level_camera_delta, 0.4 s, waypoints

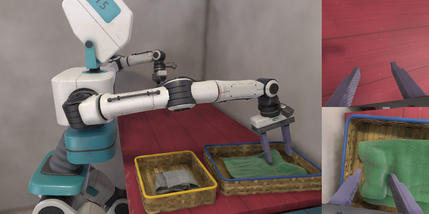R 419 413 743, 31 95 1, -95 31 -9, 62. L 6 363 1263, 7 95 -30, 22 -31 -93, 70. Base. Camera 474, 0 30 95, 100 0 0

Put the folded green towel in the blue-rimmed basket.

R451432527500500500518 L500500500501500500500 B500500500
